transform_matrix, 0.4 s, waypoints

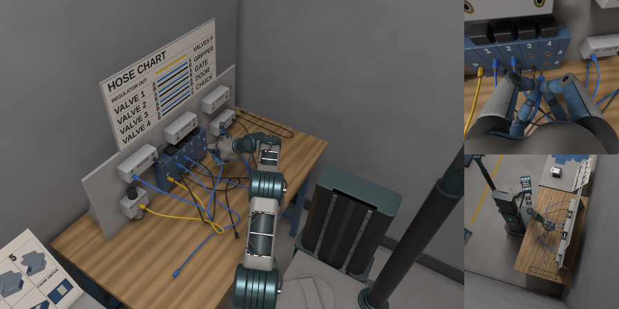R -284 -570 179, -13 -75 -65, -62 57 -54, 6, tips 0 -11 152, 6 0 150, 0 14 154, -16 0 155. Base. Camera 557 41 1146, -62 -39 -69, -54 84 1
matrix: -0.771 -0.625 -0.126 -0.284 -0.338 0.568 -0.750 -0.570 0.540 -0.536 -0.649 0.179; gripper: 0.006; thumb: 0.000 -0.011 0.152; index: 0.006 0.000 0.150; middle: 0.000 0.014 0.154; ring: -0.016 0.000 0.155
base: 0.000 0.000 0.000

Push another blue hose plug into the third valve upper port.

matrix: -0.720 -0.693 -0.021 -0.276 -0.439 0.479 -0.760 -0.623 0.537 -0.539 -0.650 0.153; gripper: 0.000; thumb: 0.000 0.002 0.144; index: -0.013 0.000 0.136; middle: 0.000 -0.014 0.134; ring: 0.015 0.000 0.134
